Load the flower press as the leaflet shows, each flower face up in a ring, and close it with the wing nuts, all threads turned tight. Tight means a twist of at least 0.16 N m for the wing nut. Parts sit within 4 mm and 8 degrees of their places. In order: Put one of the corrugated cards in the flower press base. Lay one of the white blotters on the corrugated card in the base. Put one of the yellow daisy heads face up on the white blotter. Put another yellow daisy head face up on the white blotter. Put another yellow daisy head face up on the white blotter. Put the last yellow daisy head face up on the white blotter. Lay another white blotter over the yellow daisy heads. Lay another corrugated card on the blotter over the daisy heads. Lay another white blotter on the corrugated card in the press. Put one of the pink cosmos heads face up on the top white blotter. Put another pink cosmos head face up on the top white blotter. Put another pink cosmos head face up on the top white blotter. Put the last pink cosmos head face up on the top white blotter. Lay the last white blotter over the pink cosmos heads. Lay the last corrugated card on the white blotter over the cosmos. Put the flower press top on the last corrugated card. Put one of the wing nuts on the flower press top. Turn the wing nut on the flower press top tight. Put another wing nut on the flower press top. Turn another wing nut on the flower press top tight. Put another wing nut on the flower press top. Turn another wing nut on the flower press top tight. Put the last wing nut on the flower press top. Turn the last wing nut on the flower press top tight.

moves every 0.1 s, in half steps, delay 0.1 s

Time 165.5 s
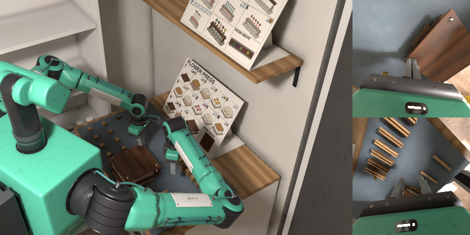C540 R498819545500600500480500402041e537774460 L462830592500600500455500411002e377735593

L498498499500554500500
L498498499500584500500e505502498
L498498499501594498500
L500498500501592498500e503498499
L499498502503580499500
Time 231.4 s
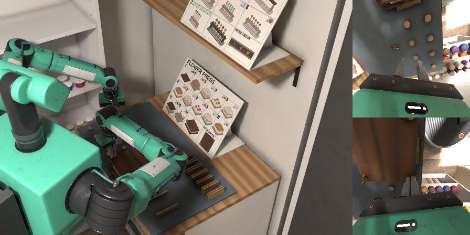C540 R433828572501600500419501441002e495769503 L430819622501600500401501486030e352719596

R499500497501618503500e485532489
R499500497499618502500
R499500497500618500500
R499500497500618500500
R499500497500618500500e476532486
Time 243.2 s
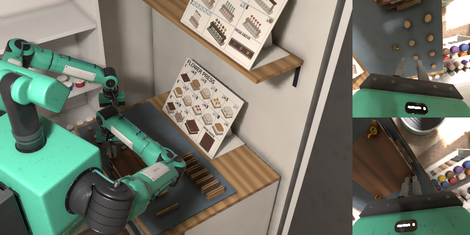C540 R433829572500600500401500484008e493774501 L430819622501600500401501486030e352719596

R501498498500506500500
R499498497500532500500
R499498497500558500500
R499498497500572500500
R499498497500574500500
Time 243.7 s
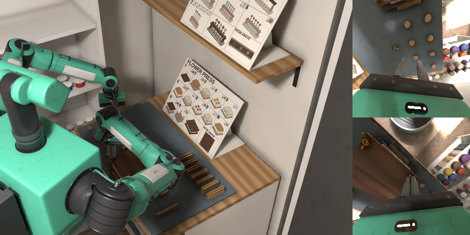C540 R432829572500600500401500514002e492777500 L430819623501600500401501486030e352719596

R501500498500570500500
R502500497500564500500e490514494
R502500497502554501500
R502500497500540500500
R502500497500522500500
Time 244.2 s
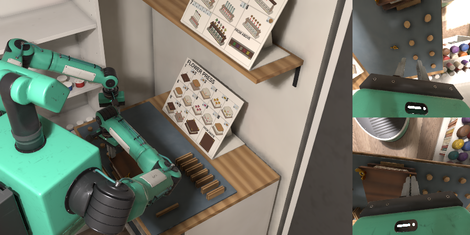C540 R432829573500600500425500566002e489782498 L430819623501600500401501486030e352719596

hold
hold
R502500497500502500528 L501498498500500500494
hold
L500496496
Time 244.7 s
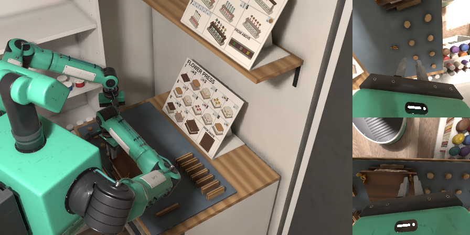C540 R432829572500600500429500571025e489783498 L430819623501600500401501486024e352719596

R499496497
R499492497 L501498498500498500500
R501476494 L507502499500484500500
R508460486 L516508500500464500500
R525464456 L525516500499444502500
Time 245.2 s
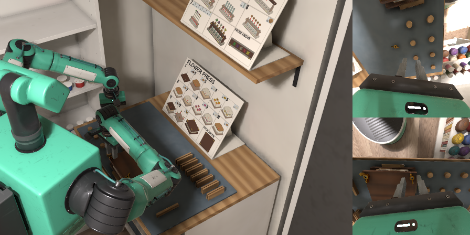C540 R432827572500600500430500571030e489782498 L430819623501600500402501481024e353719596

R541480424 L531522499499428502500e546516501
R549490408e573518445 L532524500500422500500e548514500
R551490405e584496449 L531526502502420501500e547516499
R549492406e585486447 L529530502500418500500e545522498
R548492407e584476449 L526530503500418500500e543524497
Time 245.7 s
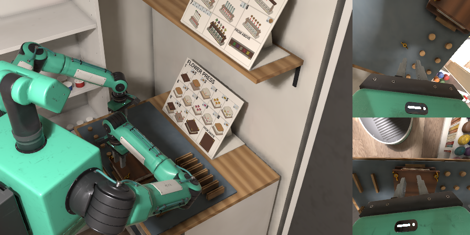C540 R444821552500600501430499571030e506784486 L439826624500600500440500420024e363723596

R549492406e579480441 L526530503500420500500e534538496
R550492407e568492433 L527530501500422500500e530546496
R551494405e560498426 L523528499500426500500e531536494
R549494406e556498421 L521524500502436501500e533524494
R544494414e547494425 L514516499502458501500
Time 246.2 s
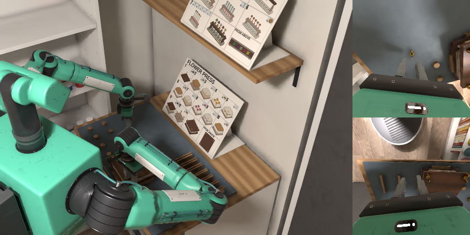C540 R456819530500600501430499571030e526781469 L445834625500600499502499400024e371731595

R539494428 L507506499501478498500
R525496452 L501500498
R510498474 L497498498500498500500
L498498499
R500500496
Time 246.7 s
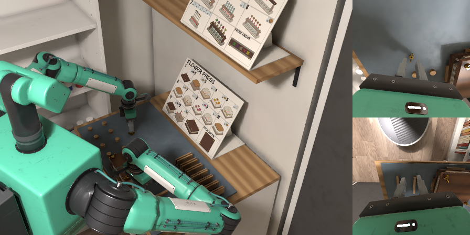C540 R465818514500600501429499571030e535780454 L447837625500600500523500403024e374732594

hold
R499498497
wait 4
R498500499
L497498498
R498500499
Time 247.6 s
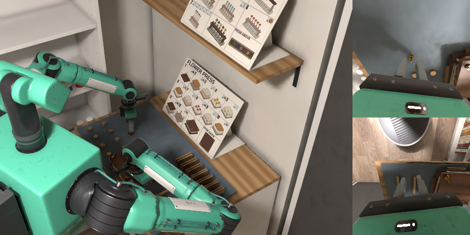C540 R465818514500600500429500571030e535780454 L447837625500600500523500403024e374732594

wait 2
R501498498
L501502498
L499510497
L500518496
L500524496
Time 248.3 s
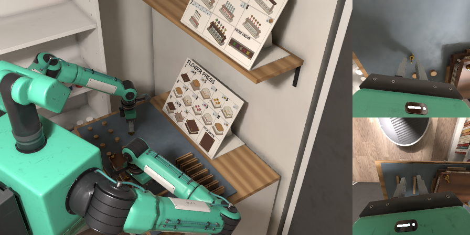C540 R465819514500600500429500571030e535780454 L447838626500600500523500403024e374733594

L499522497
L499518497
L499510497
hold
hold
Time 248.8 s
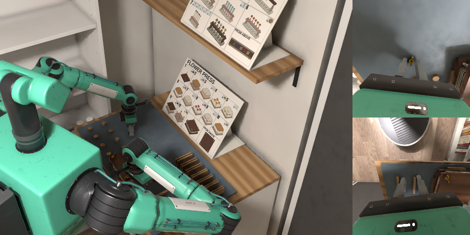C540 R465819514500600500429500571030e535780454 L447844625500600499523500403024e376737593

hold
L499498497500500500476
hold
hold
hold
L499486497
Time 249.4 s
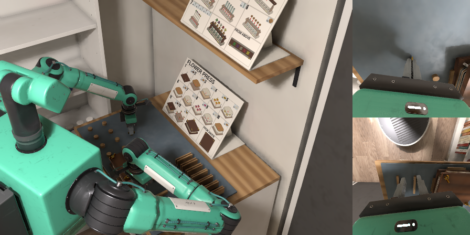C540 R465819514500600500429500571030e535780454 L447844625500600499523500403002e376738593

L500466496
L507444483500492500500e498460503
L518428464500478500500
L526426446502468501500
L532436431500464500500
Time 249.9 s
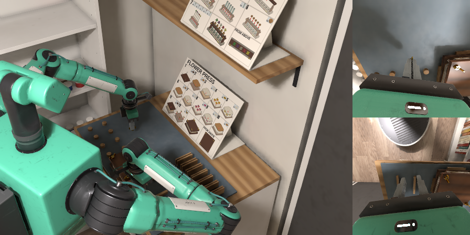C540 R465819514500600500429500571030e535780454 L450831620500600500534500406002e374729594

L538454420500462500500
L544472414499462502500e540474490
L545486413499464502500e548482488
L546496411498464499500e554490487
L547498409498464499500
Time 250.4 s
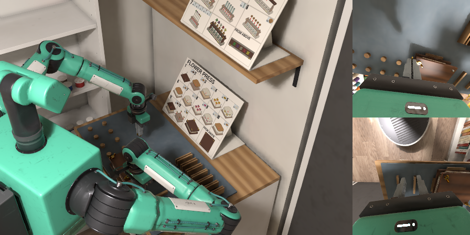C540 R465819514500600500429500571030e535780454 L460823601500600500561501421002e381719593

L545498408500464500500
L544498410500466500500
L544498410500466500500e559496476
L542498413500466500500e561494473
L540498421500468500500e554496473
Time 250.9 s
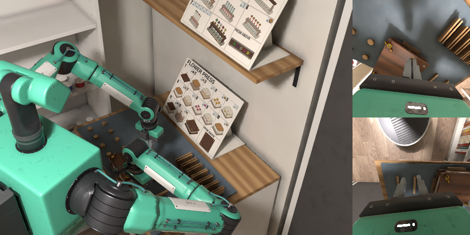C540 R465819514500600500429500571030e535780454 L474823574500600500586500448002e396717588

L529498441498476499500
L515498465499486497500
L503498486
L499498497500498500500
hold
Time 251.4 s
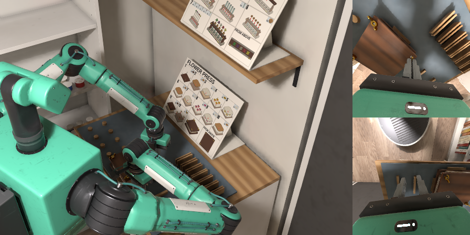C540 R465819514500600500429500571030e535780454 L480823564500600500592500462002e404716583

hold
hold
hold
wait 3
L498508496
L496518495
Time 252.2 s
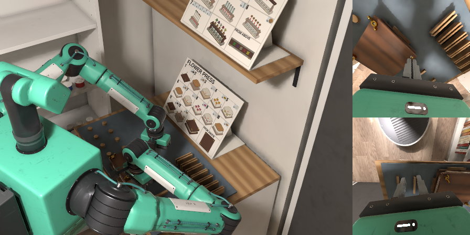C540 R465819514500600500429500571030e535780454 L480823564500600500593500462002e405716583

L496524495
L498522496
L498518496
L497512498
L498506499
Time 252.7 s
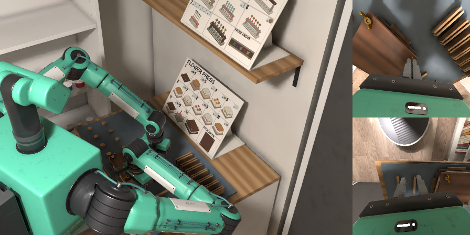C540 R465819514500600500429500571030e535780454 L479829563500600500593500462002e406720583

L498502499
hold
hold
L497500498500546500500e503506499
L496500500500594500500
L496500500500610500500e496512502
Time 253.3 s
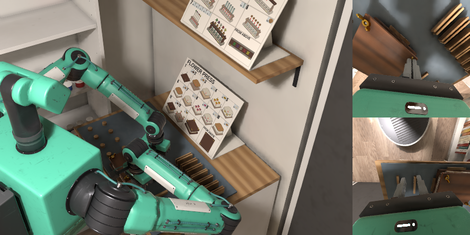C540 R465819514500600500429500571030e535780454 L479830563500600500587500450002e406721583

L496500500500610500500
L497500501500610500500e496512502
L497500501500610500500
L497500501502612501500
L497500501500612500500e498514503
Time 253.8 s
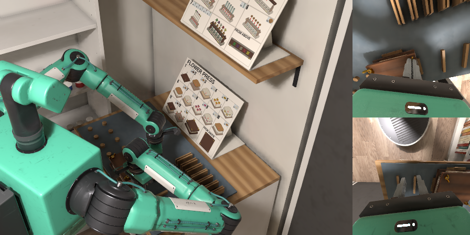C540 R465818514500600500429500571030e535780454 L479830563500600500501500400002e404723584

L497500501500610500500
L497500501500610500500e503506499
L499500502501610498500
L500500500503612499500
L500500500500612500500e500512500
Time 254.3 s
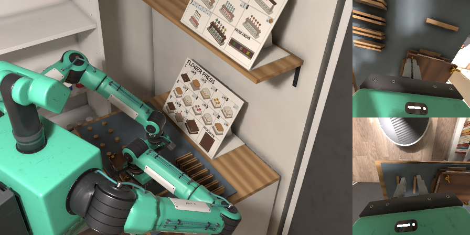C540 R465819514500600500429500571030e535780454 L479830564500600500414500449002e403725584

L500500500500610500500
L500500500501610498500e500504500
L500498500501612498500
L498498499501612498500e500506500
L498498499500610500500
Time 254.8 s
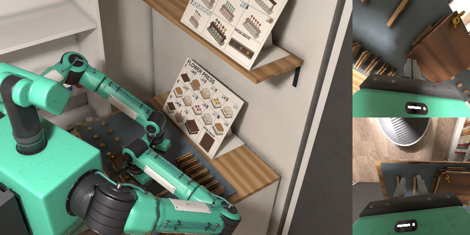C540 R465819514500600500429500571030e535781454 L480830564500600500408500539002e403727584

L499498497500610500500e506506497
L499496497501602498500
L499496497501564498500
L498496499500524500500
hold
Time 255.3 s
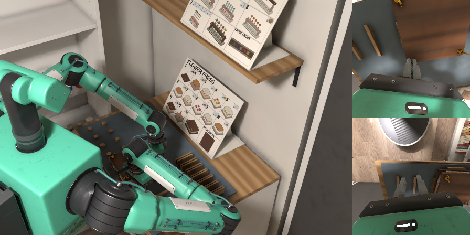C540 R465819514500600500429500571030e535780454 L480830563500600500483500599002e402728585

hold
L498496499500500500537
hold
hold
hold
